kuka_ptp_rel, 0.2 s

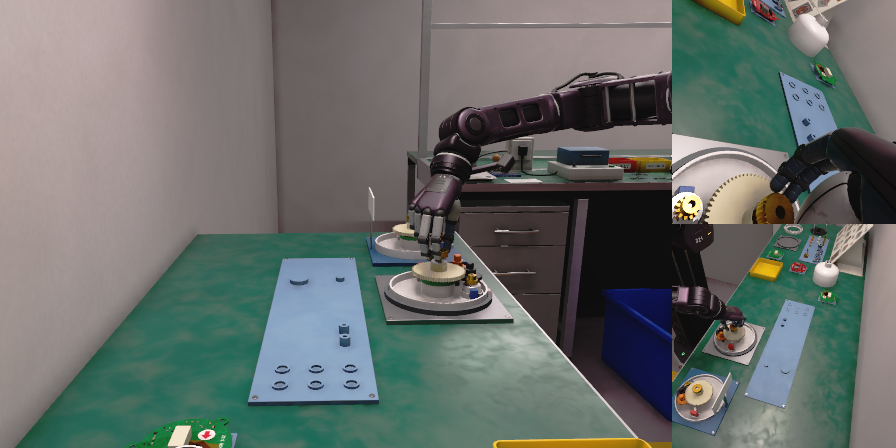R joints 72 77 -82 111 104 -52 -38, 423 -249 81, -1 -1 -100, 46 89 -1, 31, tips 13 17 104, 20 61 105, 5 61 106, -8 34 56, -18 33 50. Torso joints 594. Base. Camera 445 591 332, 16 -96 -24, -99 -16 -1

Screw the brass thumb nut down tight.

PTP_REL {A1 0.04, A2 -5.72, A3 1.80, A4 -8.92, A5 8.72, A6 -13.38, A7 -22.94}
GRIP(21.2)
SET_thumb({thumb_x -0.1, thumb_y 2.5, thumb_z 0.0})
SET_index({index_x 0.0, index_y -2.0, index_z 0.0})
SET_middle({middle_x 0.0, middle_y -3.0, middle_z 0.0})
SET_torso({t1 0.8})
